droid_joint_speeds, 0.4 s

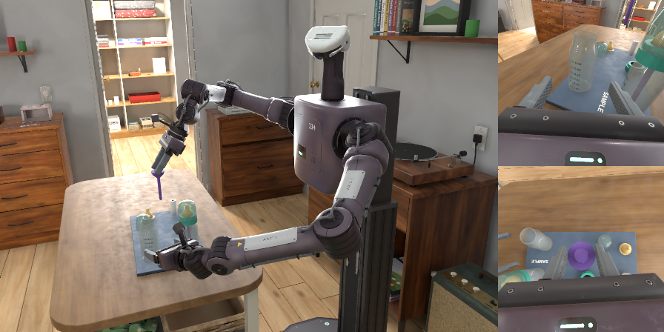R joints 109 54 -92 109 -79 -13 -38, 569 -231 254, 57 2 -82, 4 -100 1, 43. L joints 56 40 -80 79 -10 30 -123, 605 0 86, 32 -93 -21, -95 -32 0, 88. Torso joints 680. Base. Camera 739 1116 698, -33 -89 -32, -94 35 -3

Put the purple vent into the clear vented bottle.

[0.13, -0.69, -0.26, -0.45, 0.24, 0.10, 0.10, 0.62, 0.00, 0.00, 0.00, 0.00, 0.00, 0.00, 0.00, 0.20, 0.001, 0.000, 0.000, 0.000]
